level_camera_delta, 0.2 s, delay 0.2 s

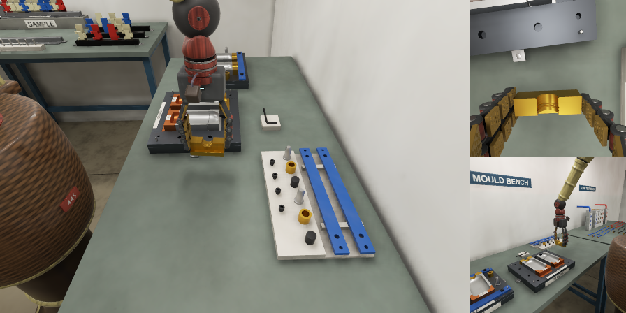R -69 378 482, -1 100 -1, 100 1 -6, 83. Camera 481, 0 67 74, 100 1 0

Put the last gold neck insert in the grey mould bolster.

R516498588501406500491
